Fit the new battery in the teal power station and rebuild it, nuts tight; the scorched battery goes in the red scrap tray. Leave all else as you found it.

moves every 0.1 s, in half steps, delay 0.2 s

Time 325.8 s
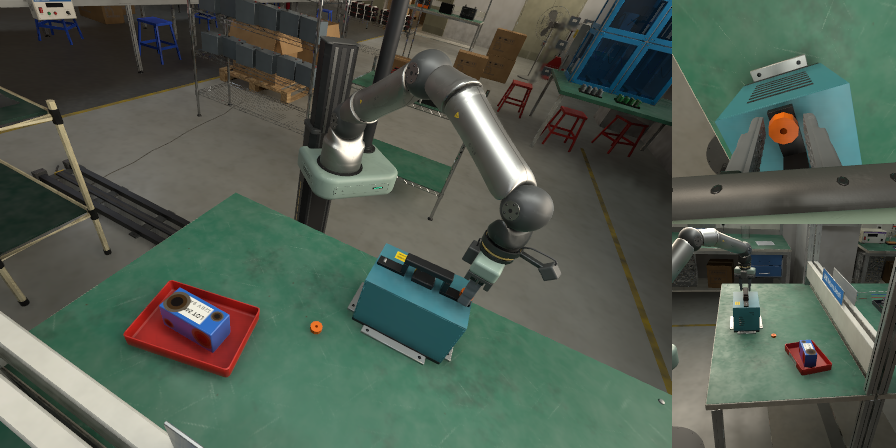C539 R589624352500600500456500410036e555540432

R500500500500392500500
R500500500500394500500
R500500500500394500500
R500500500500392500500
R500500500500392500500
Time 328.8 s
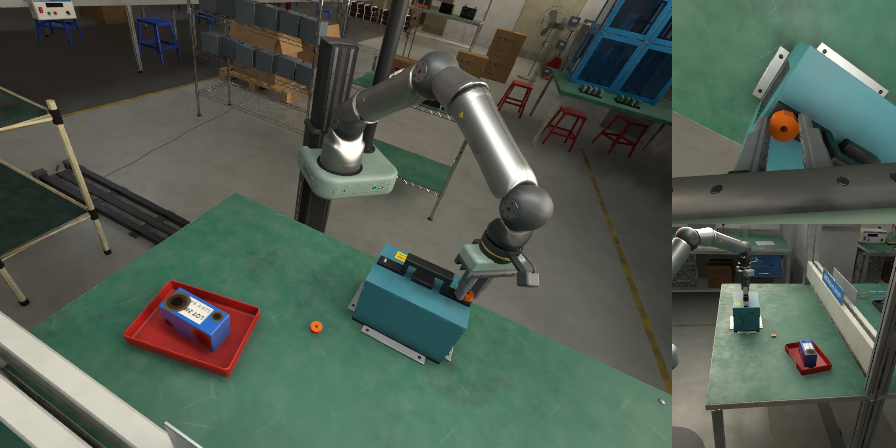C539 R589624352500600500400500501027e562541435

R501502496500608500500
R501502496500610500500
R500502498500610500500
R500502498500608502500
R500502498500608502500
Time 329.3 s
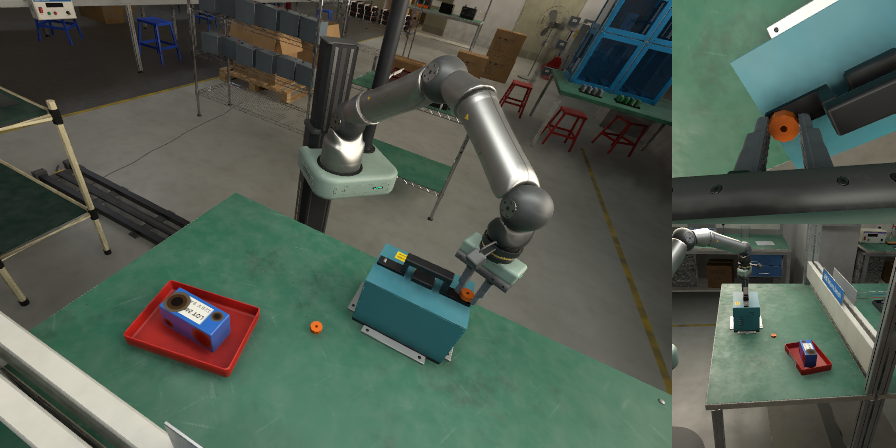C539 R589624352500600500451500587027e568543437

R498502498500608500500
R498502498500608500500
R500502500500608500500
R500502500500608500500
R500502500502604500500
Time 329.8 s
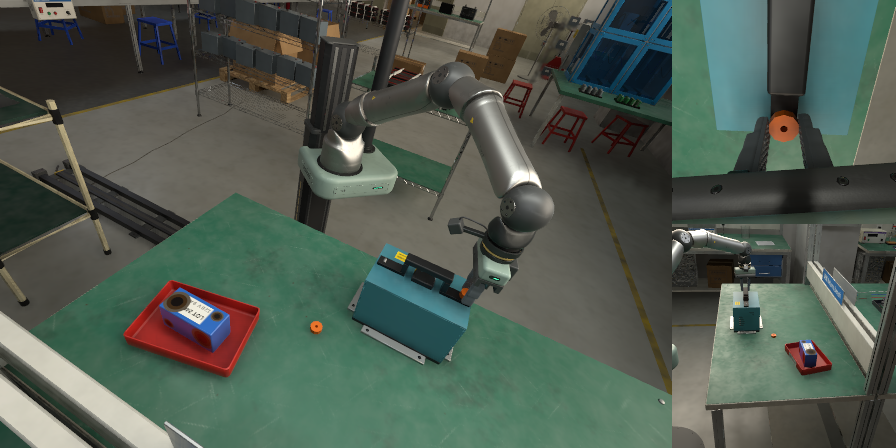C539 R589624352500600500551500586027e575546439

R500502500502586500500
R500502500500560500510
R500502500500532500500
hold
hold
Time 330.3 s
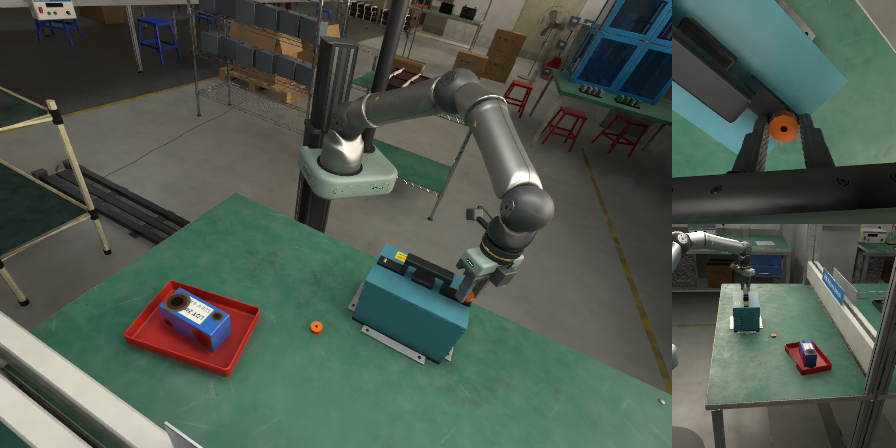C539 R589624351500600500594500534037e578548439

hold
hold
R500500500500476500500
R500500500500450500500e496496499
R500500500500424500500
R500502500500402500500
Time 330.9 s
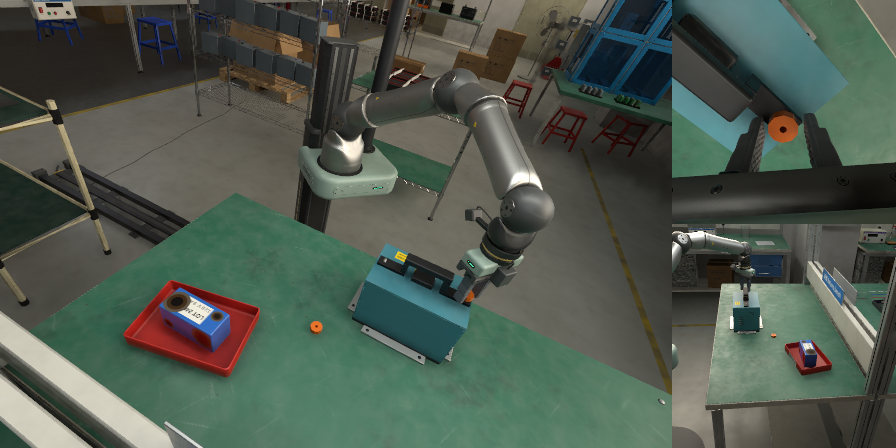C539 R589624351500600500586500551037e578548439

R498500500500394500500
R500498500500392500500
R500500500500392500500
R500500500500392500500
R500498500500392500500
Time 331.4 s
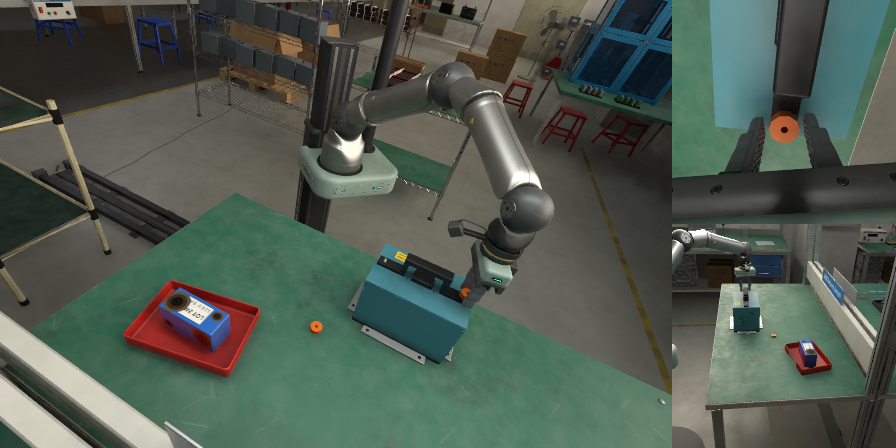C539 R589625352500600500504500600037e572544438

R500500500500392500500
R500500500500392500500
R500500500500392500500
R500500500502392500500
R500500500502392500500
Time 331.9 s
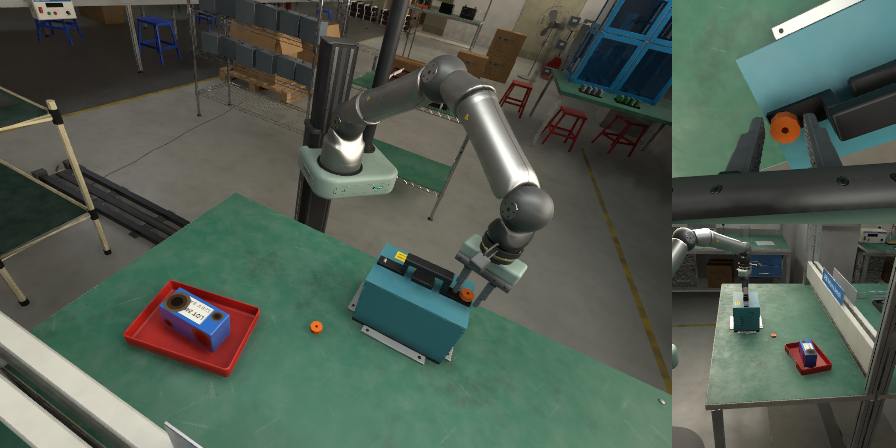C539 R589624352500600499415500553037e565542436

R500500500500392500500
R500500500500392500500e483496494
R500500500500392500500
R500500500500392500500
R498498500500392500500
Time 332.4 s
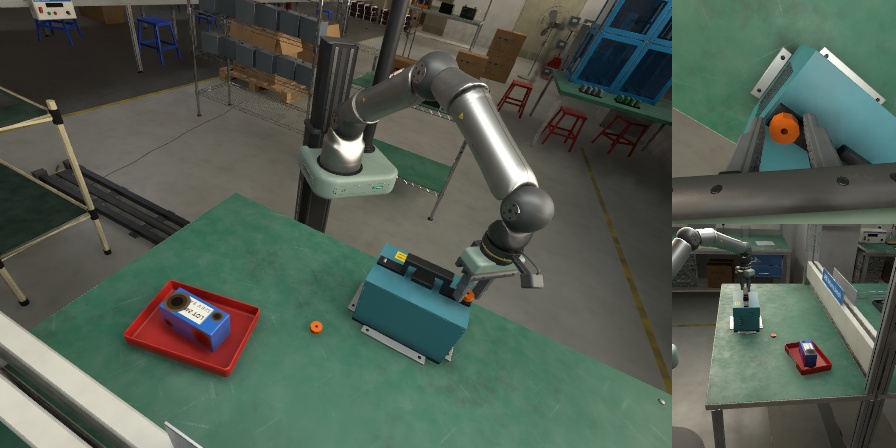C539 R589625352500600500412500453037e559541433

R500500500500392500500
R500500500500392500500
R500500500500392500500
R500500500500392500500
R500500500500392500500
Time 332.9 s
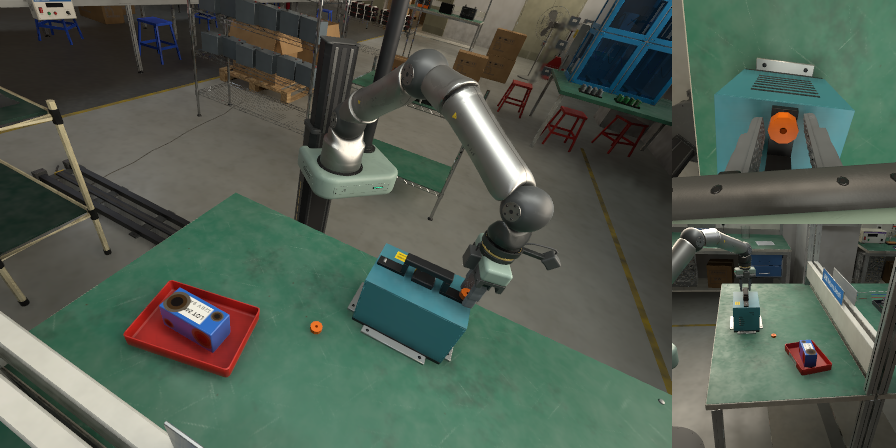C539 R589624352500600500496500400037e553540431

R500500500500394500500
R500500500500394500500
R500500500500392500500
R500500500500392500500
R500500500500392500500
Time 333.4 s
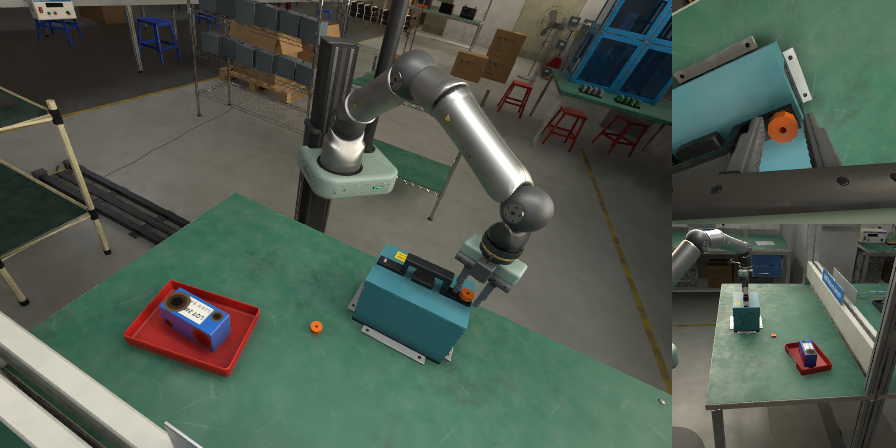C539 R589624352500600500585500447037e546541427

R500502500500396500500
R500500500500416500500
R500500500500440500500
R500500500500468500500
R498500500500490500500
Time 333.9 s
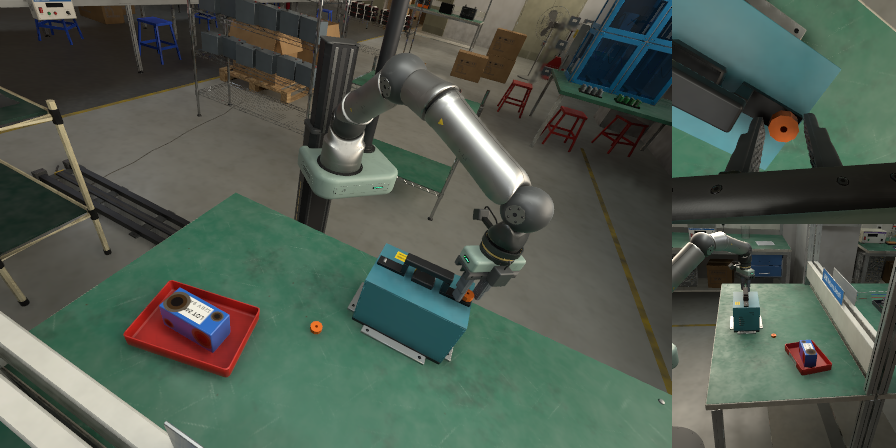C539 R589624352500600500596500529037e541543425

hold
R502500500500500500463
hold
hold
hold
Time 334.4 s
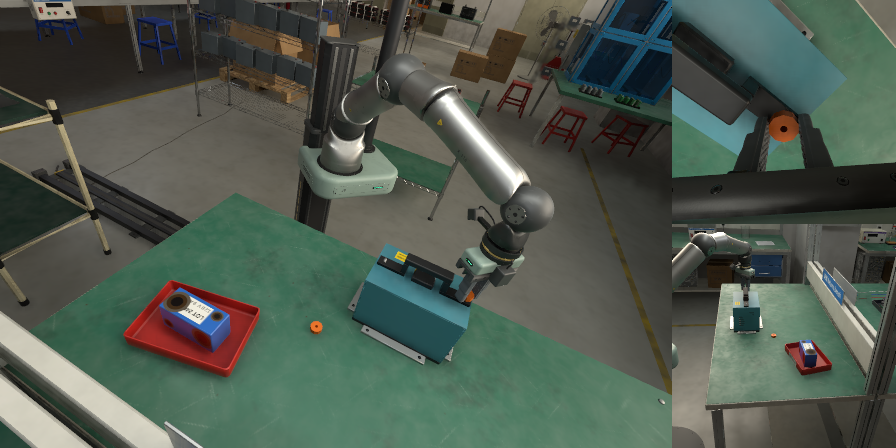C539 R589624352500600500594500534027e541543425

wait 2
R500500500500524500500
R500500500500550500500
R500502500500574500500
R500502500500594500500
R500502500500602500500
R502502500500604500500
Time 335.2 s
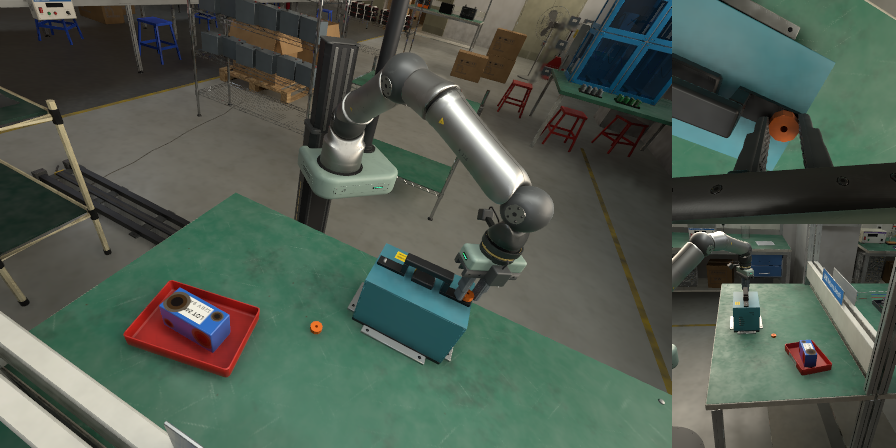C539 R589624352500600500600500499027e543543426

R502502500500604500500
R502502500500604500500
R502502500500604500500
R502502498500604500500e528498512
R502502498500604500500
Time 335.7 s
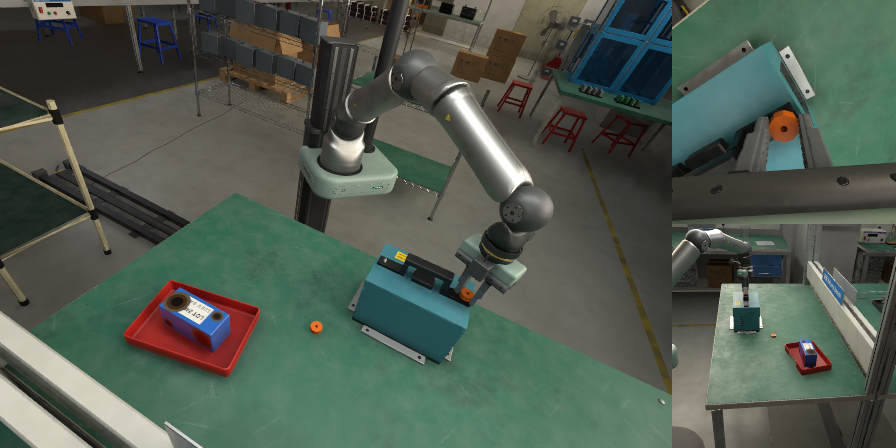C539 R589624352500600500553500415027e549541429

R502502498500604500500
R502502498500604500500
R502502498500604500500
R502502498500606500500
R503502496500606500500
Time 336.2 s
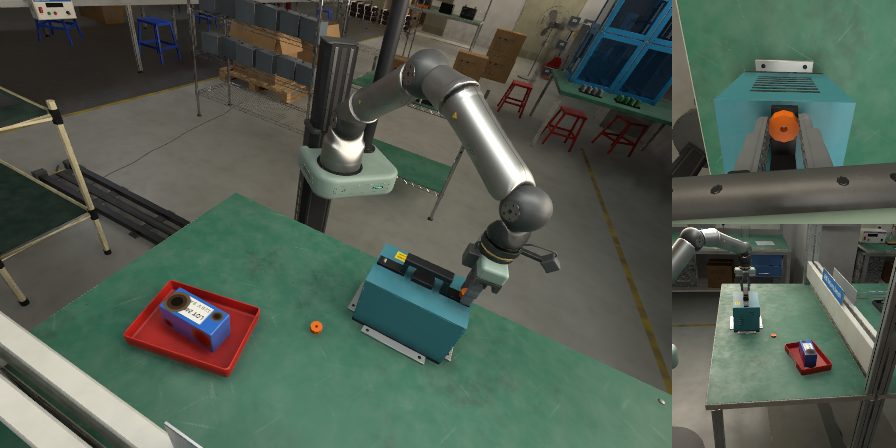C539 R589624352500600500448500415027e556540432

R503502496500604500500
R503502496500604500500
R501502496500604500500
R501502496500604500500
R501502496500600500500
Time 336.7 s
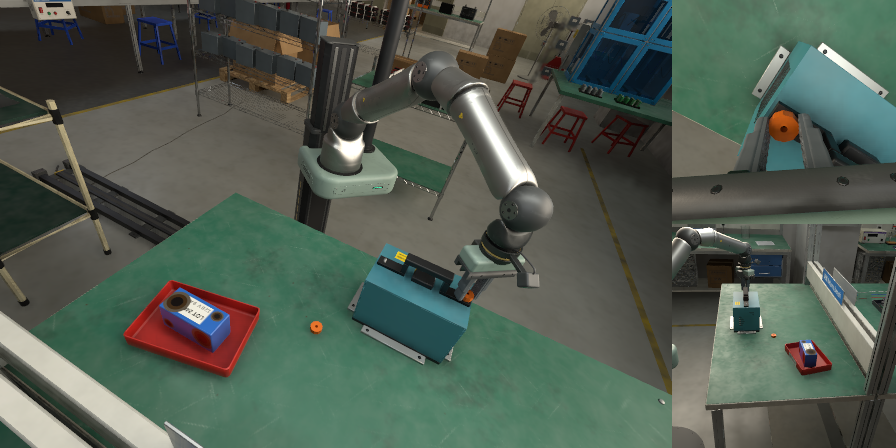C539 R589624352500600500400500499027e562541434

R501502496500594502500
R501502496500582502500
R500502498500572500500
R500502498500568500500
R498502498500568502500
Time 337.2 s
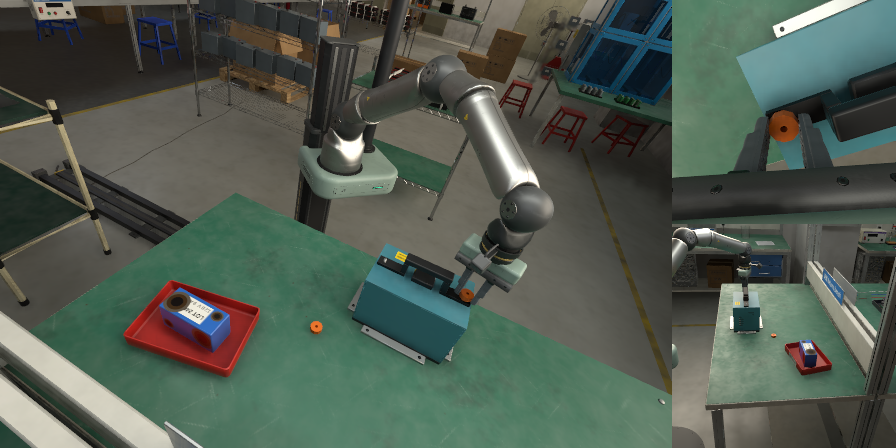C539 R589624352500600500435500576027e567542436

R500502498500568502500
R500502498500570500500
R500502498500570500500e521510506
R500502498500566500500
R500502498500548500500
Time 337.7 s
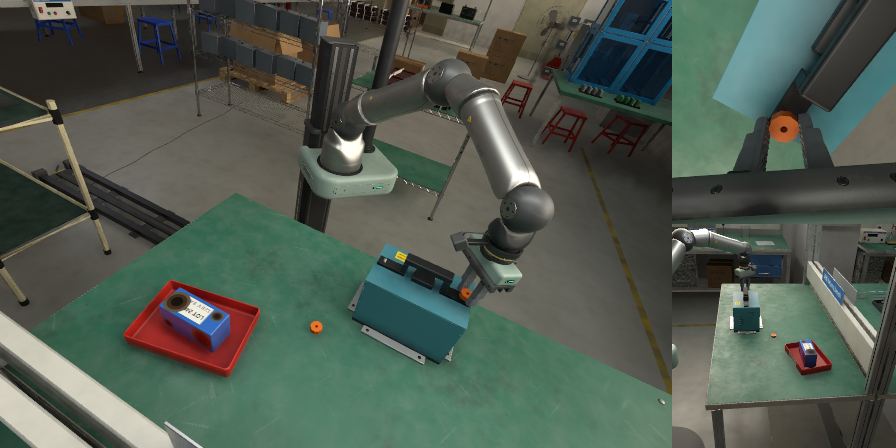C539 R589624352500600500495500600027e572544438

R500502498500532500500
R500502500500526500500
R500502500500526500500
R500502500500526500500
R500502500500526500500
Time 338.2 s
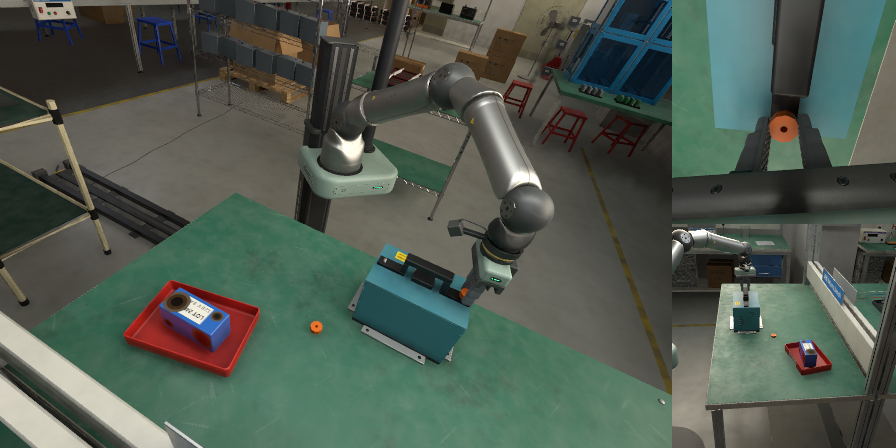C539 R589624352500600500531500595025e574545438

R500502500500526500500
R500500500500500500500
R500500500500490500500
hold
hold
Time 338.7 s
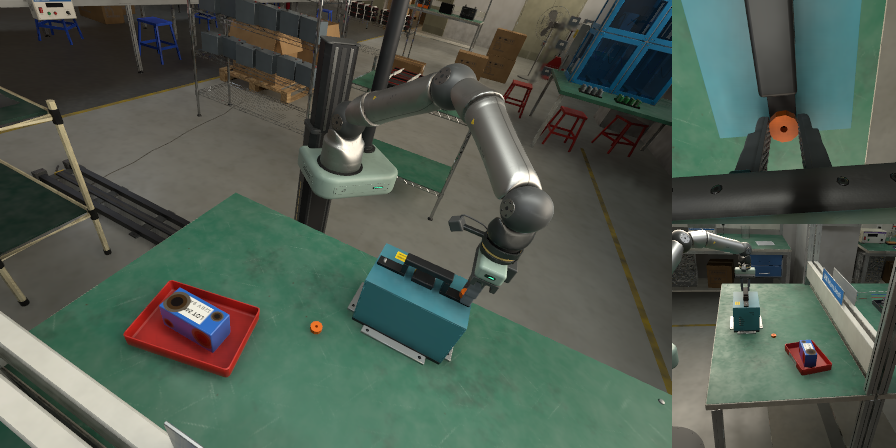C539 R589624352500600500542500591025e574545438

hold
R500500500500496500513
hold
hold
hold
hold
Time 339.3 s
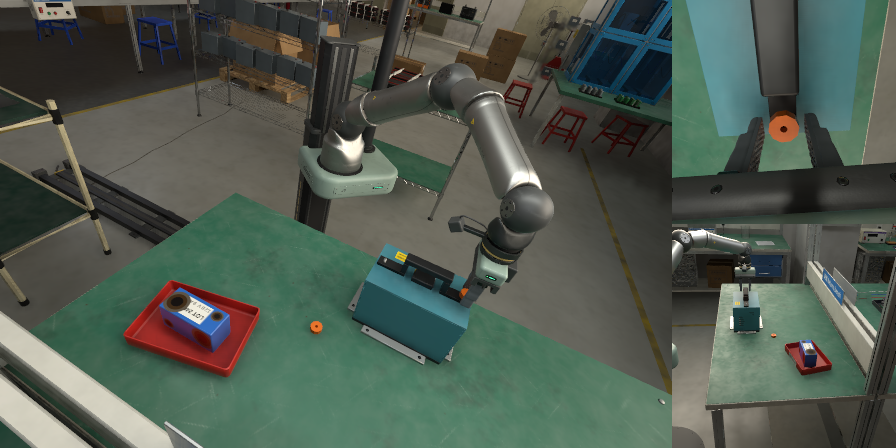C539 R589624352500600500541500591038e574545438

R500488500
R500470500
R496444499500498500500
R494422501500496500500
R480424500500488500500
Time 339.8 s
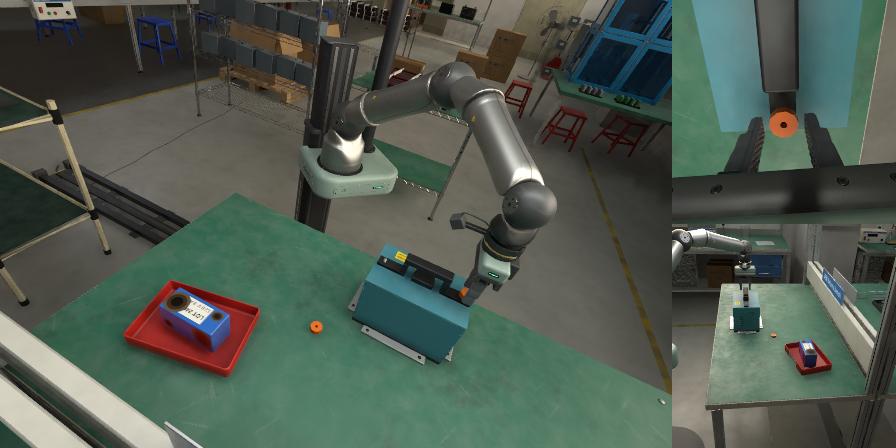C539 R589620352500600500540500592038e573543439

R461442500500478500500
R449466498500470500500
R445486499500466500500
R443504498500466500500
R441512500500466500500
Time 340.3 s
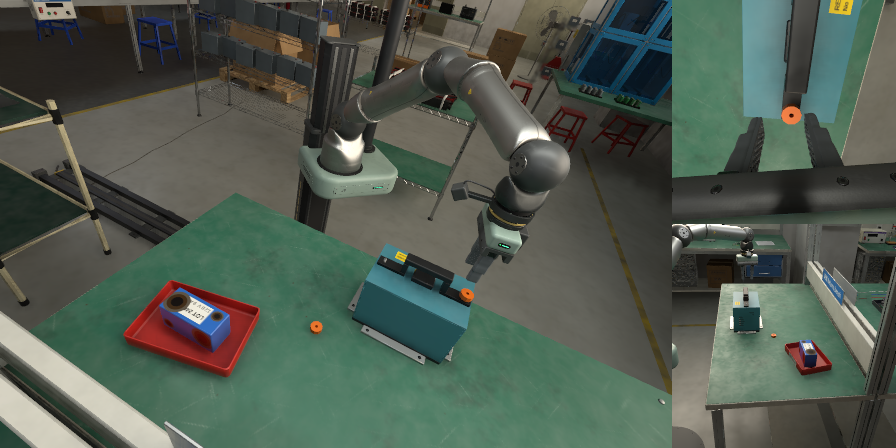C539 R580604351500600500522500598038e566537440

R441520500500464500500
R441524498500464500500
R441526498500466500500
R443528500500466500500
R443528500500466500500
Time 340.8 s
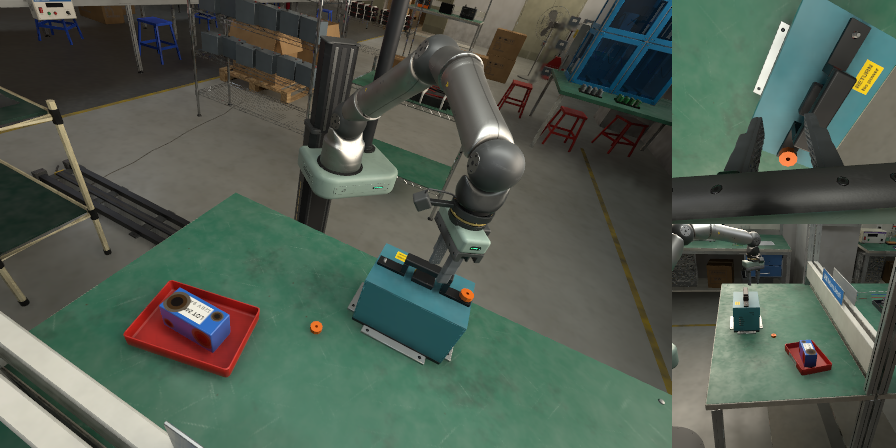C539 R565608351500600500491500600038e560534440

R443528498500466500500
R441528498500466502500
R441528500500464502500
R441526498500464500500
R441528498500466500500
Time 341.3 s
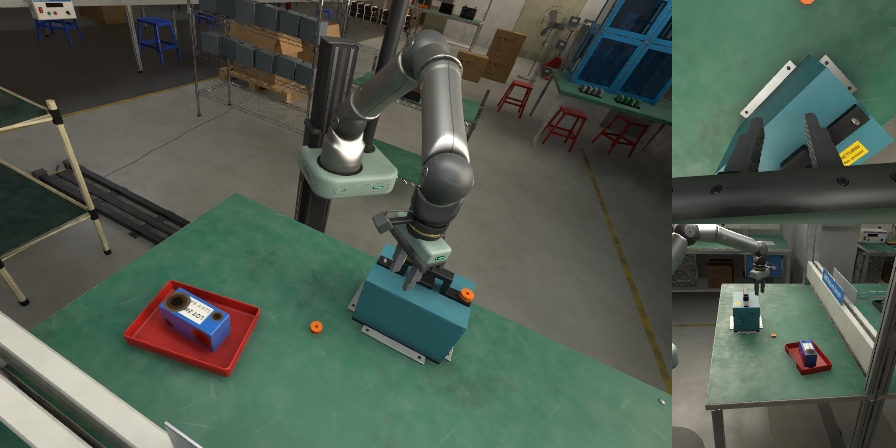C539 R547617350500600500455500589038e550533437

R441532498500466500500
R443534500500466500500
R443540500500466500500
R443546498500464500500
R443556498500466500500
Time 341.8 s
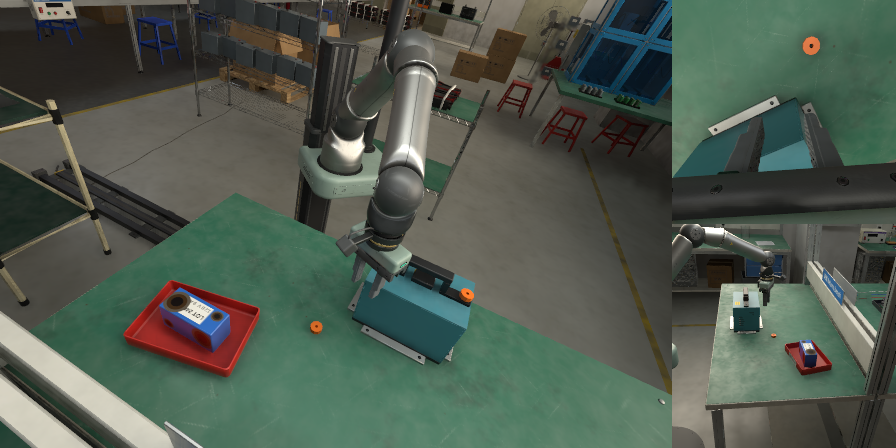C539 R532625350500600500430500572038e543534434

R445570499500468500500
R455576499500472500500
R467580499500480500500
R484564501500490500500
R494542501
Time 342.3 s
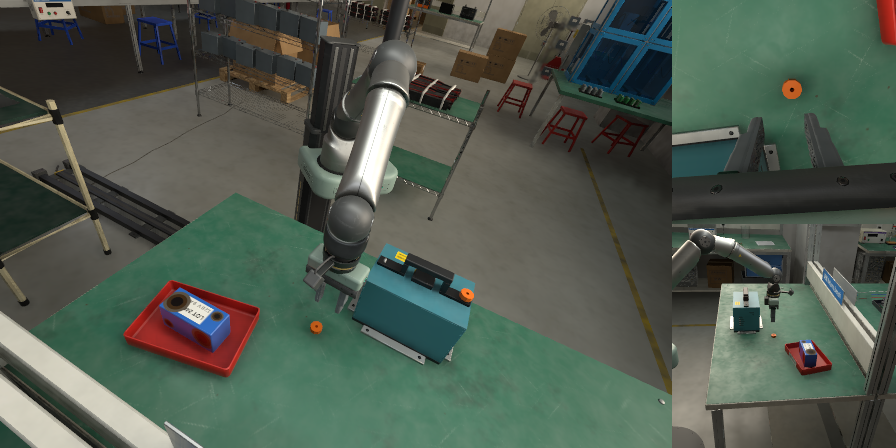C539 R517644349500600500411500545038e533542425

R498522500
hold
hold
R500514500
R500530500
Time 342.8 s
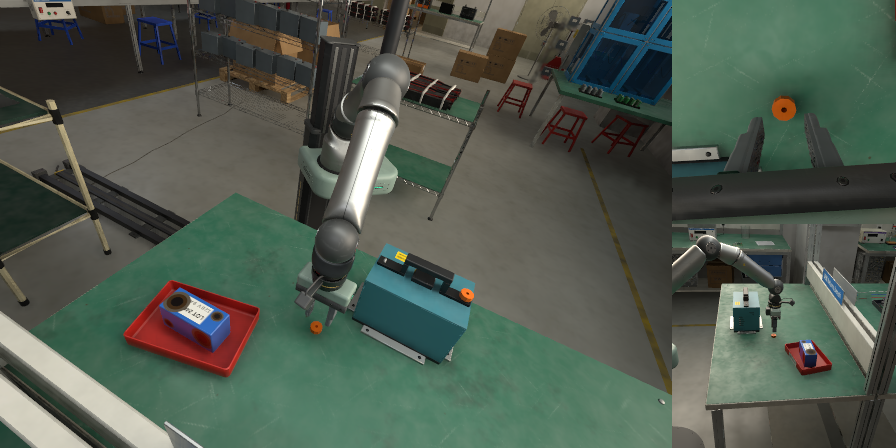C539 R515653349500600500409500543038e532545423

R500540500
R500542500e507522487
R498534500
R500522498
R500510500498502500500
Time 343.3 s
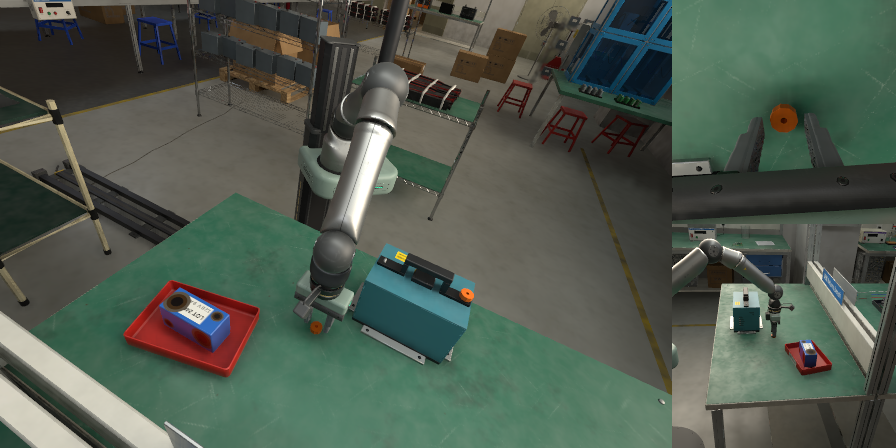C539 R515662349500600500410500543038e533550419

hold
R500500500500500500500
hold
R500500500500500500462
hold
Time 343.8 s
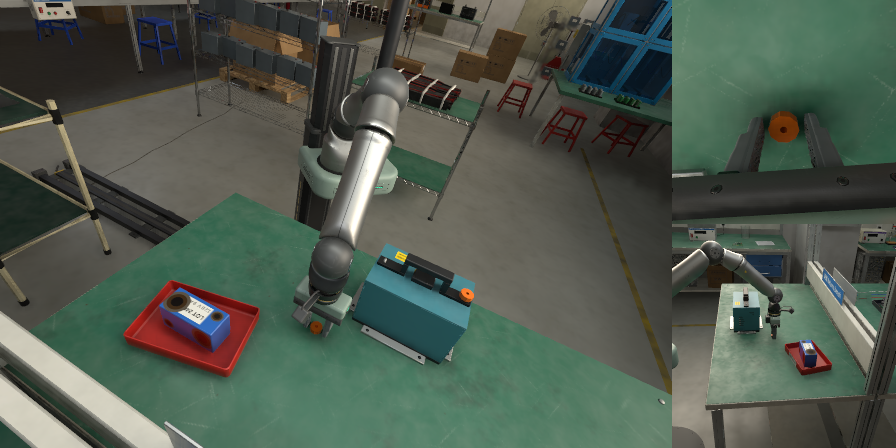C539 R515664349500600500410500543038e533551419

hold
hold
R500490500
R500476500
R500466500
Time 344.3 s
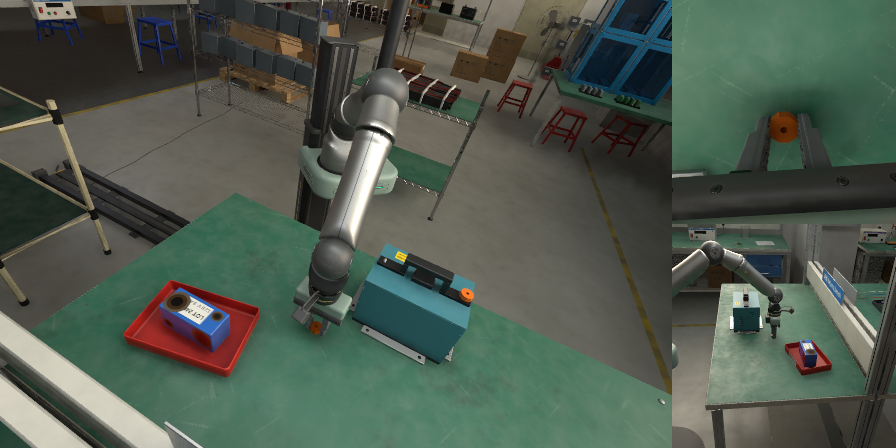C539 R515664349500600500410500543025e533550419

R500468500
R500476500
hold
hold
hold
